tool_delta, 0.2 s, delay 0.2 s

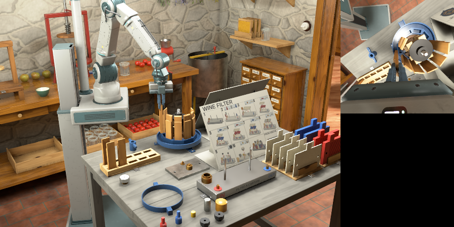R -60 671 1794, -1 100 0, 99 1 13, 7. Base. Camera 882, -1 37 93, 100 2 0

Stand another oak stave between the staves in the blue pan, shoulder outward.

R513518519499500486493 B500500500
